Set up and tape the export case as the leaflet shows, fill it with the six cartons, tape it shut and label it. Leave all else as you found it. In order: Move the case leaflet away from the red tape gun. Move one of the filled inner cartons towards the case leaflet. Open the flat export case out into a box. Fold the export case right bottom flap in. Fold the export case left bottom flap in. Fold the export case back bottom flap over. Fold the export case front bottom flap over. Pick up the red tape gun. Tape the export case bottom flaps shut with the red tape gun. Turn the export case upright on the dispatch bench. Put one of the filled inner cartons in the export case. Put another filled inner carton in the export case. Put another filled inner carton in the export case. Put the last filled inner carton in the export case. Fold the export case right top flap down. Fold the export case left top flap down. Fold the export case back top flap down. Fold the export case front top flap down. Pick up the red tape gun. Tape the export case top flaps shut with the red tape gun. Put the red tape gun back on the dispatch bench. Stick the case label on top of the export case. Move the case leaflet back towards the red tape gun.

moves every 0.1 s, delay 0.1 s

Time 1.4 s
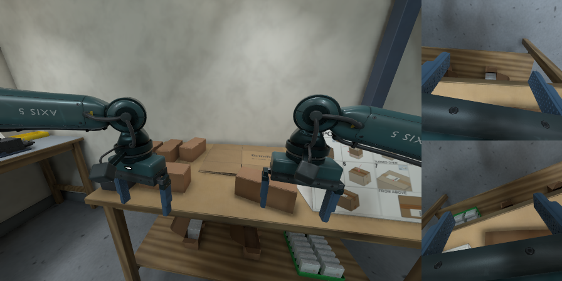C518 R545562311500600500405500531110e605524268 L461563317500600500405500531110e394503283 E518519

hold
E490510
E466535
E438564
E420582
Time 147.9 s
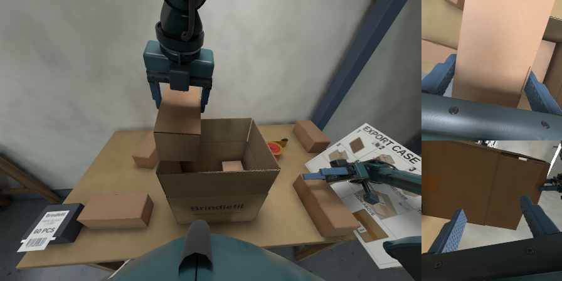C541 R584598319400500496502409458076e629553261 L483540327482594530598515509089e423484281 E496541

L500532500500502500500
L500532493
L501520487499501500500
L501522489496500500500
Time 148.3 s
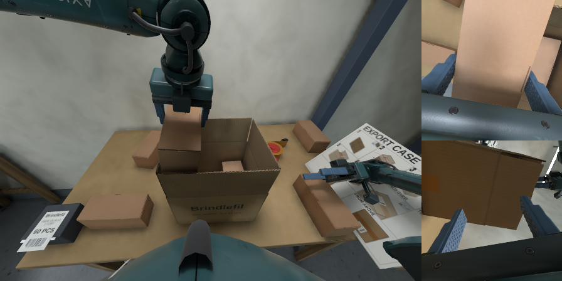C541 R584598319400500496502409458076e629553260 L483552324483594530599515507089e422487283 E496541

L500532497493500500500
L500543506491500500500
L499548509492500500500e506523520
L499552507495499500500e507523519
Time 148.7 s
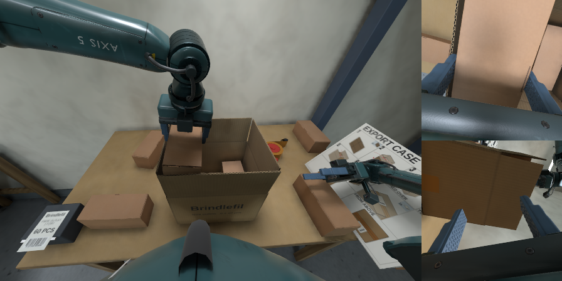C541 R584598319400500496501409458076e629553260 L483566325483597520599516506089e422493288 E496541

L499553504497500500500e507523517
L499555501e507524516
L498555500e508525515
L498555499e510527515
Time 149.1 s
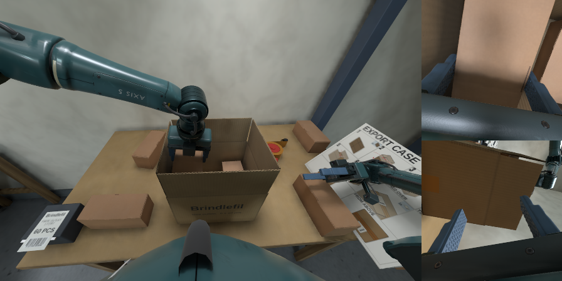C541 R584598319400500496501409458076e629553261 L482590327484597517599516505089e425503296 E496541

L498554499e510528514
L498551499e509527512
L498546499e509526510
L497538499e507523508
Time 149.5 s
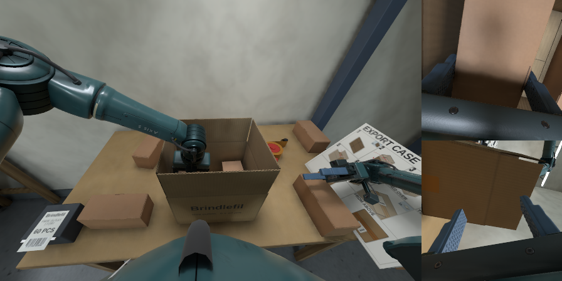C541 R584598319400500496501409458076e629553261 L481616327484597517599516505089e430518303 E496541

L496531500e500525506
L495526500500500500500e493526504
L494521499
L495510499
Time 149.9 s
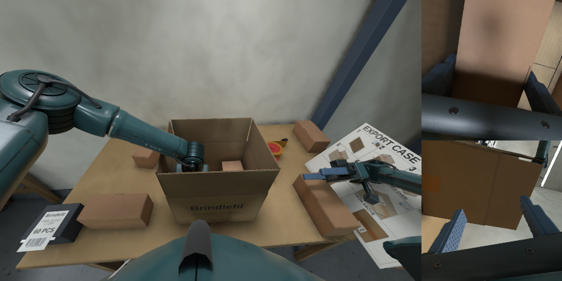C541 R584598319400500496502409458076e629553261 L480626327485597516599515506088e430526305 E496541

L497504499
hold
hold
L500499500500500500500
hold
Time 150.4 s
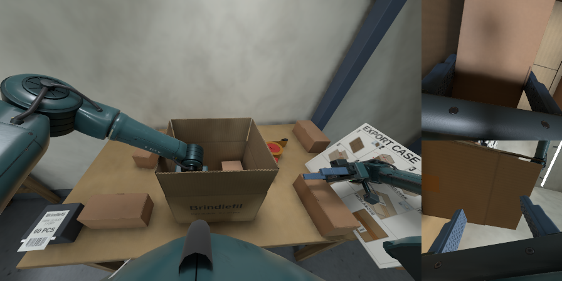C541 R584598319400500496502409458076e629553261 L480627327485597518599514506088e429528305 E496541

hold
hold
L500498500
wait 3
L500500500500500500512
hold
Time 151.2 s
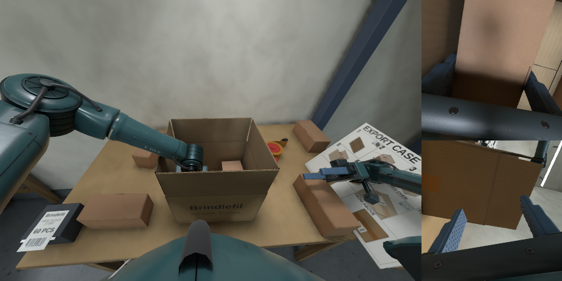C541 R584597319400500496502409458076e629553261 L480627327485597518599514506088e429528305 E496541

hold
hold
L498497499499500501500
L499488496499500502500
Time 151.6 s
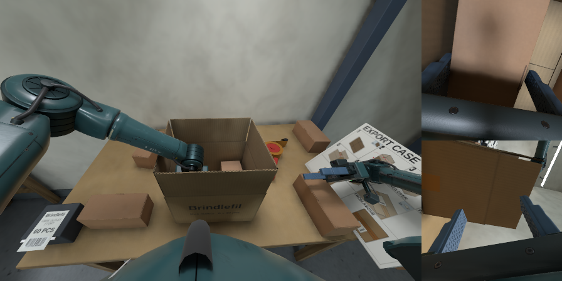C541 R584597319400500496502409458076e629553261 L480627327486597518599514506100e429528305 E496541

L499476495499500502500
L501464495
L503456497
L504449499
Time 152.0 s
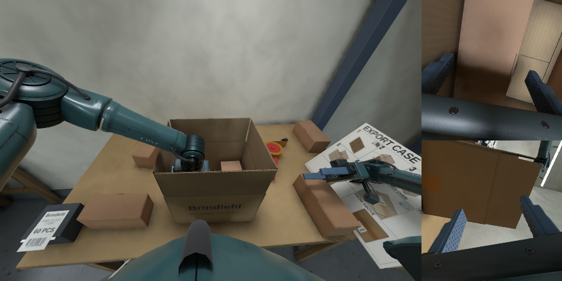C541 R584597319400500496502409458076e629553261 L481616326484597517599516506100e428522304 E496541

L505442501
L505438502e493465485
L504437502
L504437502
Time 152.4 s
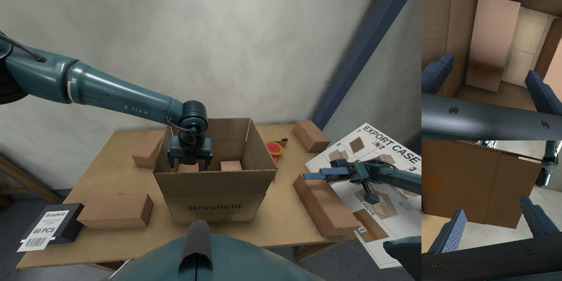C541 R584597319400500496502409458076e629553261 L483591326484597517599515506100e425509299 E496541

L504437502
L504438502
L499443503
L477463503
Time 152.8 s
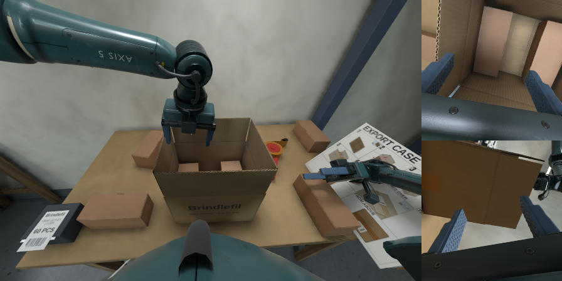C541 R584597319400500496502409458076e629553261 L484565327484597516599515506100e423498293 E496541

L455484503
L442494502500500500500e453502478
L441495502
L443494502
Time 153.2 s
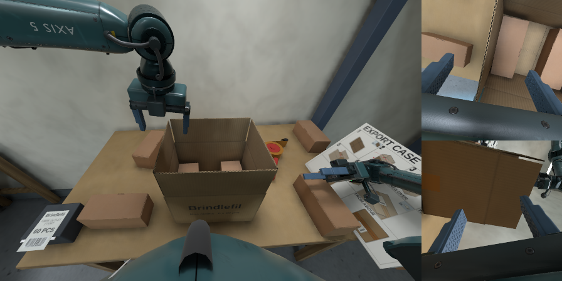C541 R584597319400500496502409458076e629553260 L466557328484597516599515505100e410496285 E496541

L444494503
L443494503
L443494503e466512472
L443494503e470512471
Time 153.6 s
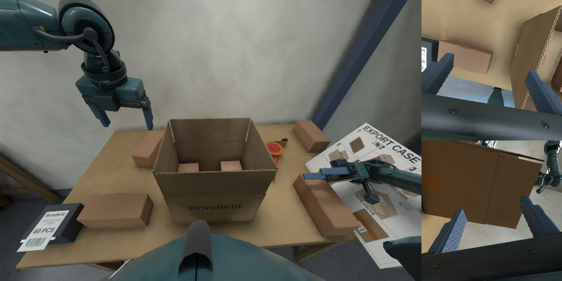C541 R584597319400500496502409458076e629553261 L441554329484597516599515505100e392500275 E496541

R501498499503499499534 L449494502501500501500
R506488497513495494500 L469497501
R512479495524490489500
R515475494529488486500 L500500501500500500500
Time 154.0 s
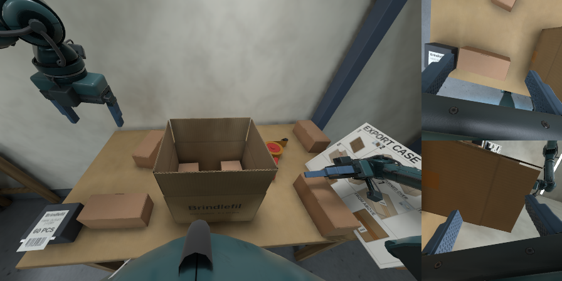C541 R587593318401510490498418442097e631550259 L424552330484597517599516506100e382505265 E496541

R516475495529487486500
R515475495529487487500
R515475496530487487500
R515477496529487487500
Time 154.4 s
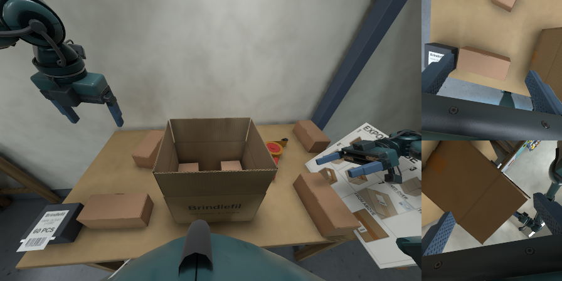C541 R592583316407532482498446416110e632545255 L424552330484597517599515505100e382505265 E496541

R515479497528487487500
R514483497527485487500
R513486498526483488500
R512490498524482489500
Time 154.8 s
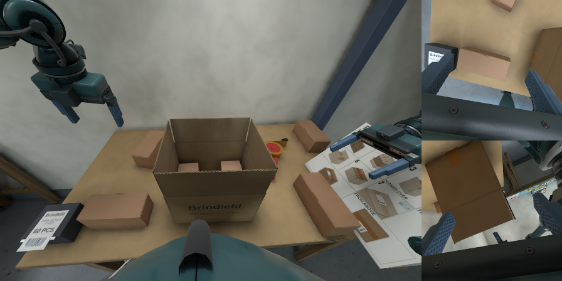C541 R598575315420557483510485402110e633540250 L424552330484597517599515505100e382505265 E496541

R511494498523481489500
R510499498522479488500
R509502499520477488500
R508507499518476488500
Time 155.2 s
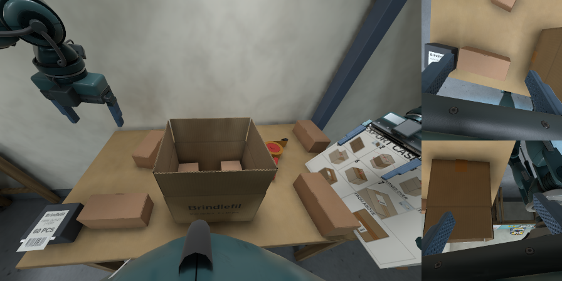C541 R604573314438577484543516411110e634539248 L424552330484597517599515505100e382505265 E496541

R507511499517475487500
R506515499516474487500
R505518500515473487500
R505522500514471486500
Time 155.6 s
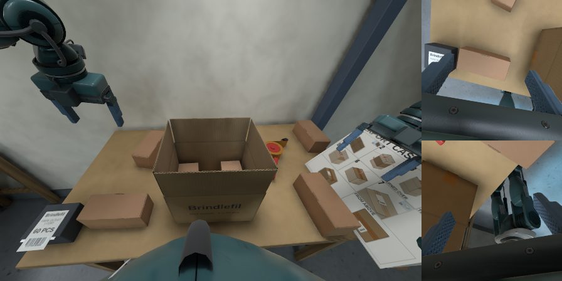C541 R606578314457589484572523434110e634538248 L424552330484597517599515505100e382505265 E496541

R505523501513471485500
R505523501512471485500
R505522502512471486500
R505522502512470486500
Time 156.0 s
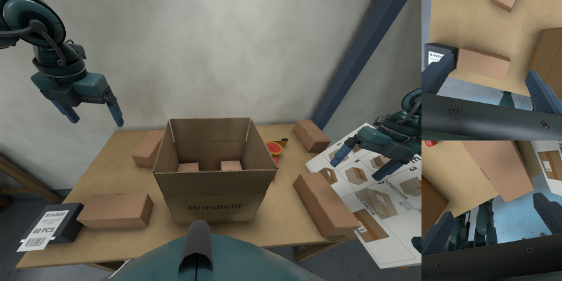C541 R608588314484598489596513475110e634538247 L424552330484597517599515505100e382505265 E496541

R504519502511474487500
R502512501507484492500
R500504501
hold
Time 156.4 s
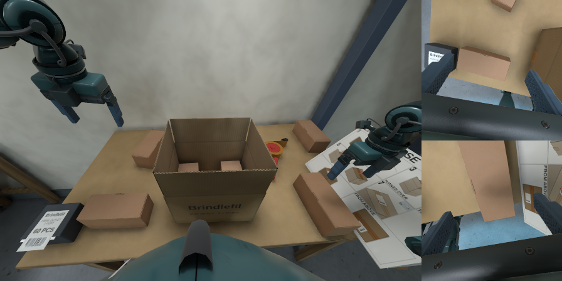C541 R609594315500600500600500506110e634537244 L424552330484597517599515505100e382505265 E496541

hold
R500521500
R499542500
R499551500500500500500
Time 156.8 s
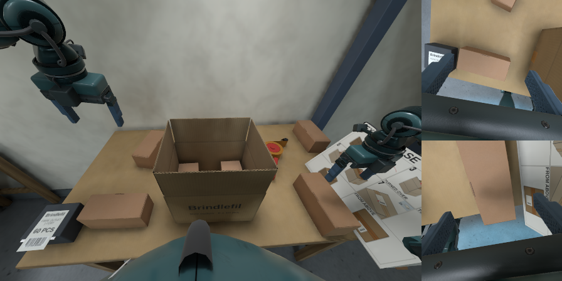C541 R609603315500600499600500506110e634538245 L424552330484597517599515505100e382505265 E496541

R500547500
R500541500
R500535500
R500531500
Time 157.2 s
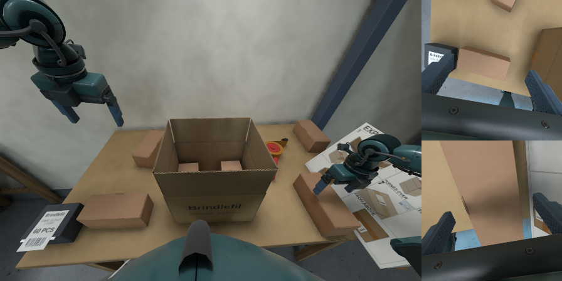C541 R609619315500600499600500506110e634540247 L424552330484597517599515505100e382505265 E496541

R500526500
R500515500
hold
hold
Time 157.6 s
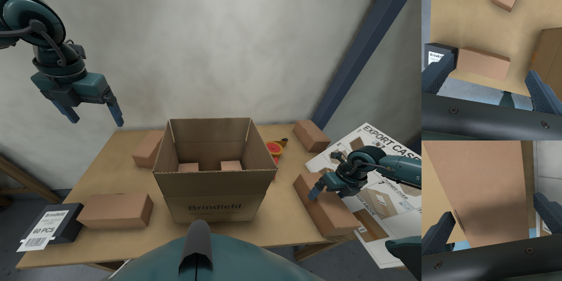C541 R609628315500600500600500506110e633543250 L424552330484597517599515505100e382505265 E496541

R500500500500500500466
hold
hold
hold
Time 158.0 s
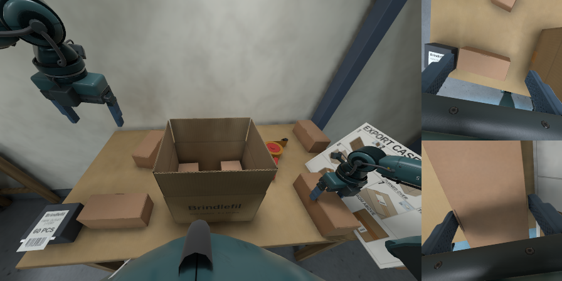C541 R609628315500600500600500506090e633543250 L424552330484597517599515505100e382505265 E496541

hold
hold
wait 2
R500485500
R499469501501500500500
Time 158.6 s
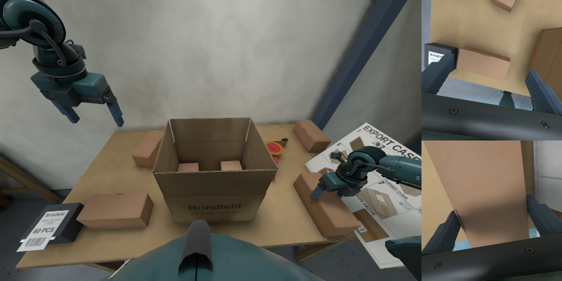C541 R609628315499600499600501506089e633543249 L424552330484597517599515505100e382505265 E496541

R494452504505500500500
R488441505507500500500
R486436506508500500500
R486438506509500501500
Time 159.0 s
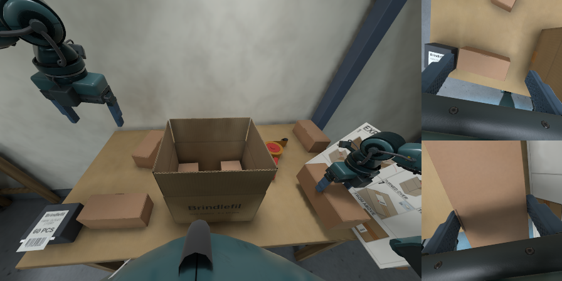C541 R606611316500600505600500506089e634539245 L424552330484597517599515505100e382505265 E496541

R486441506509500501500
R486440506509500501500 L500500499
R485438506509500501500
R486439506509500501500
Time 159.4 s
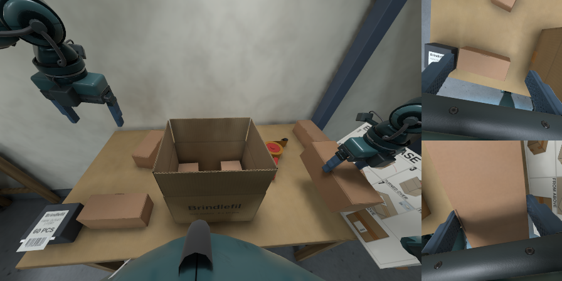C541 R601586318499599517600500506089e634535241 L424552330484597517599515505100e382505265 E496541

R485439506509500501500
R486440506509500501500
R486439507509500501500
R487443506509500500500
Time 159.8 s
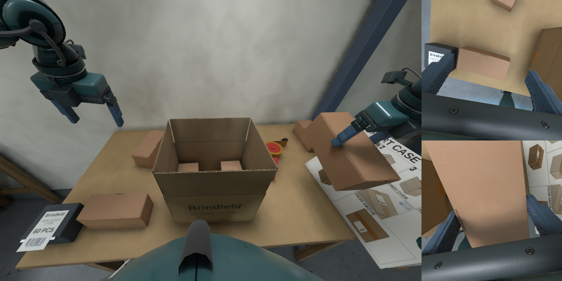C541 R594557321498595531600501506089e633537249 L424552330484597517599515505100e382505265 E496541

R491463504
hold
hold
R500499500
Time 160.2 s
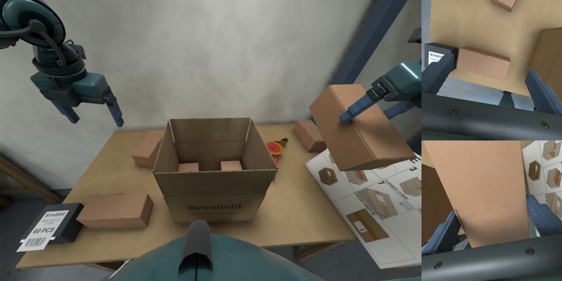C541 R591545322498593536600500506089e632537255 L424552330484597517599515505100e382505265 E496541

hold
R499498500501500500500 B500496504
B499489509
B499480516
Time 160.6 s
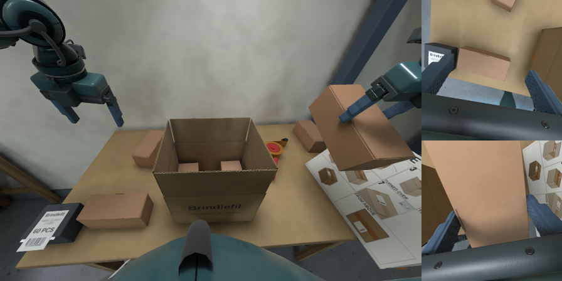C541 R591545322498593537600500506089e633537255 L424552330484597517599515505100e383505264 E496541

B498473521
B498469525
B498467526
R500498499 B499469525
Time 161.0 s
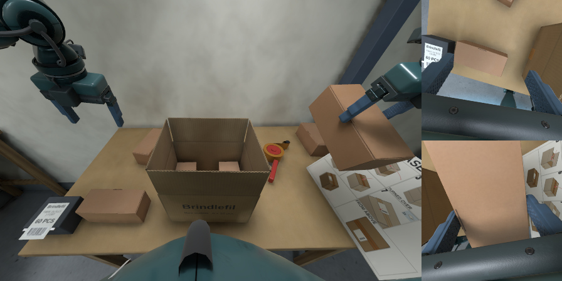C541 R591545322498593537600500506089e633537256 L424552330484597517599515505100e383505264 E496541

B499471523
B499476520
B499483514
B499492507
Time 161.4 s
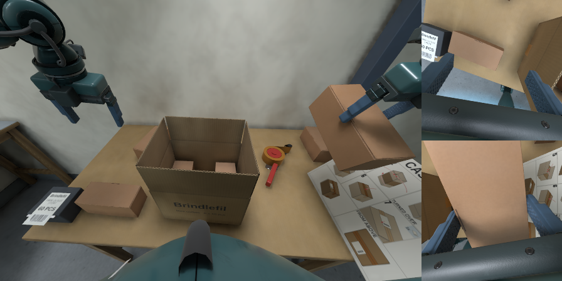C541 R591545322498593537600500506089e632537254 L424552330484597517599515505100e382505265 E496541

R498498500501500500500
hold
R499498499
hold
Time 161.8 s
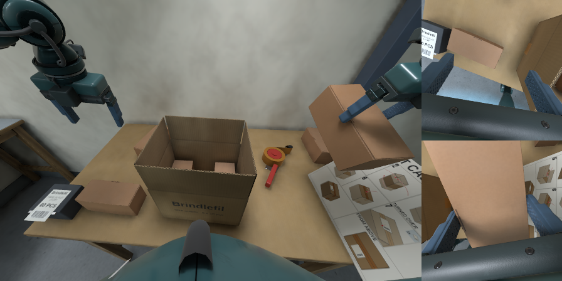C541 R591545322498593537600500506089e633537254 L424552330484597517599515505100e382505265 E496541

hold
hold
hold
hold
Re500497497
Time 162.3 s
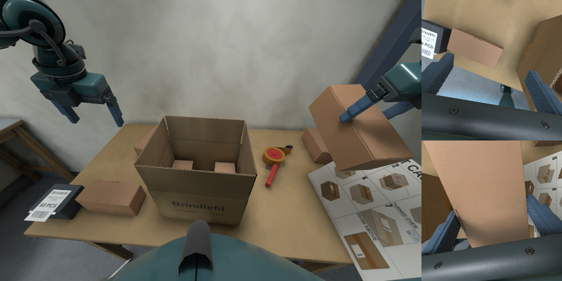C541 R591545322498593537600500506089e632537254 L424552330484597517599515505100e382505265 E496541

hold
Re501494495 Le501499500
hold
hold
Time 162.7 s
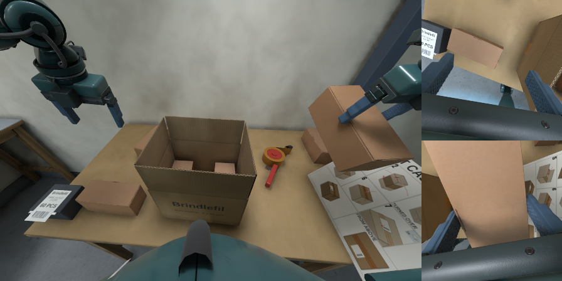C541 R591545322498593537600500506089e633536253 L424553330484597517599515505100e382505265 E496541

Re501496496 Le500501500
R500499500
hold
Re500496496
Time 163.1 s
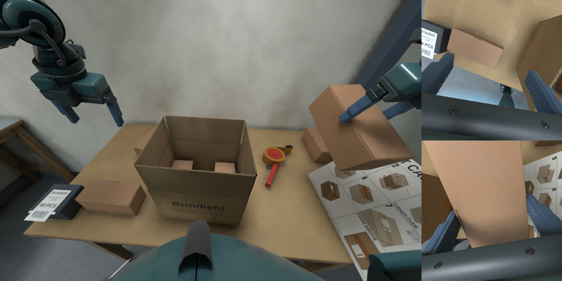C541 R591545322498593537600500506089e633534252 L424552330484597517599515505100e382505265 E496541

R499498499
hold
Re499500500
R499498500500500501500e499499500
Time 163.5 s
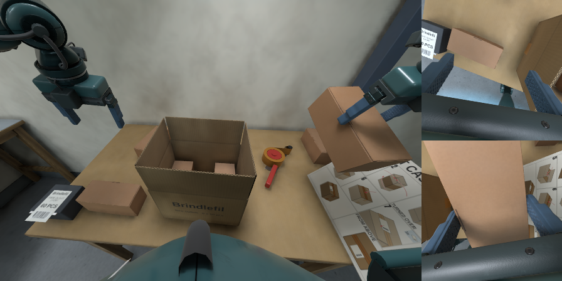C541 R591546322498593537600500506089e633534251 L424553330484597517599515505100e382505265 E496541

Re500494496 Le501500500
hold
hold
Re499497497
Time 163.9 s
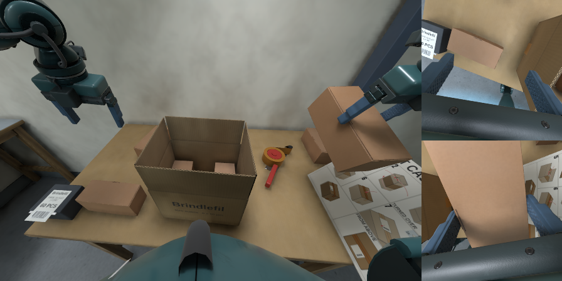C541 R591546322498593536600500506089e633533250 L424553330484597517599515505100e382505265 E496541

R499498500e499495497
Re500495496
R499497500501499500500e500495496
Re500495496
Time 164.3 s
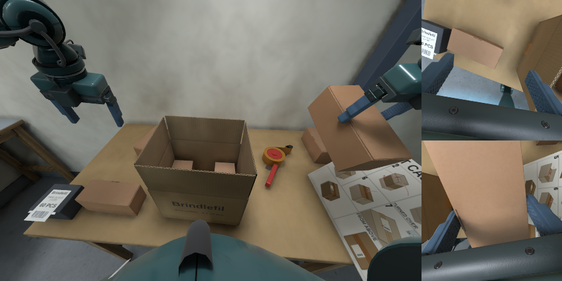C541 R591545322498593537600500505089e633530249 L424552330484597517599515506100e382505265 E496541

R500498500501500500500
hold
hold
hold
R480489500499501500500
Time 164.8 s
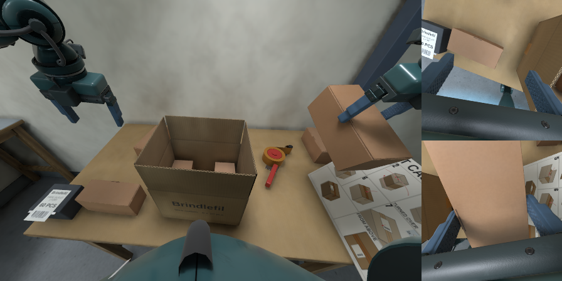C541 R591545322498593537600500506089e633529248 L424552330484597517599515505100e382505265 E496541

R459480502497502500500e488460522
R447475503497502500500e482455530
R447476503497502500500e478458530
R449476503497502500500e474457527
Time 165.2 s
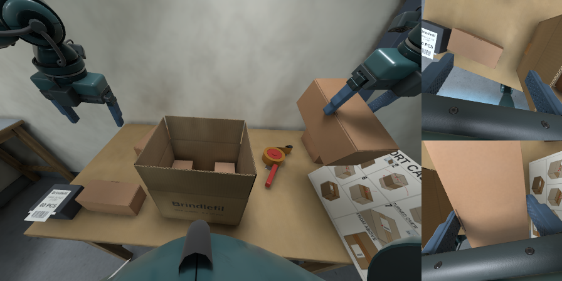C541 R578539323498594533600500503089e629516256 L424552330484597517599515505100e382505265 E496541

R449478503497502500500e470458525
R448481503498502500500e466461524
R447484503498502500500e464465522
R448489503497502501500e462470522
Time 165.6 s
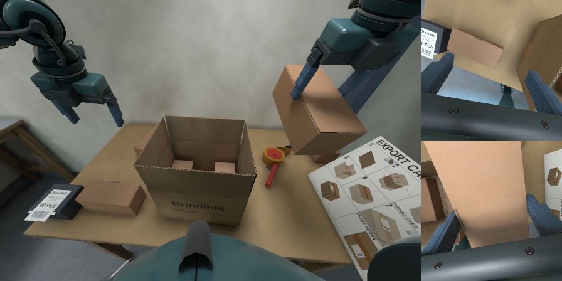C541 R556531324500596529600500500089e616499267 L424552330484597517599516505100e382505265 E496541

R448492503497502501500e460473522
R448497503497502500500e459478522
R448501503497502500500e457482521
R448506504497502500500e457487520
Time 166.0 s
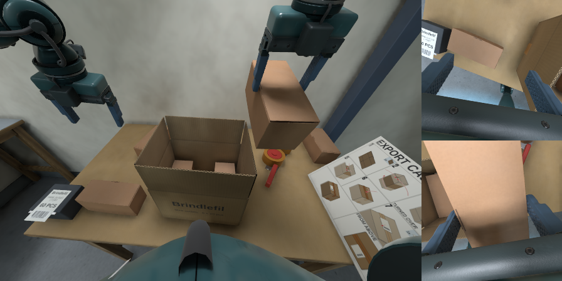C541 R534529326500597523600501497089e599487277 L424552330484597517599515505100e382505265 E496541

R448508504497502500500e455490520
R448511503497502500500e454494519
R448512503497502500500e453497518
R447513503497502500500e451501517
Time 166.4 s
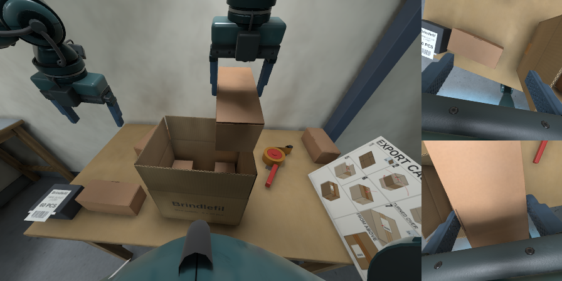C541 R512533327501598518600500494089e580483286 L424552330484597517599515505100e382505265 E496541

R451512504498502500500e453503514
R469507502499501500500e471503508
Re490501503
R501498500
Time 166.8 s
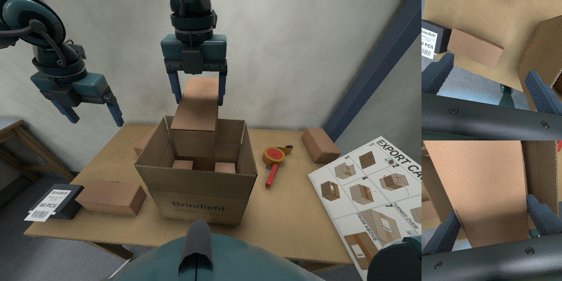C541 R492538328502599514600499491089e562484292 L424552330484597517599515505100e382505265 E496541

hold
hold
R500498500500500500500
R501507500
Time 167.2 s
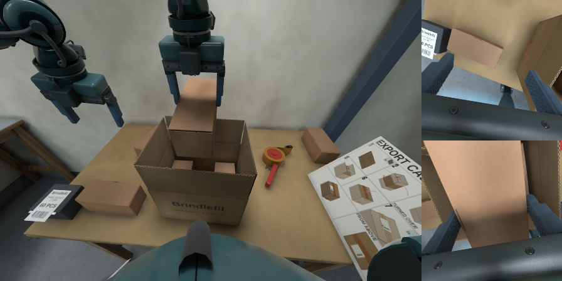C541 R492539329501599514600500491089e562484292 L424552330484597517599515505100e382505265 E496541

R500523500
R499530497
R499523491
R499519489498500500500
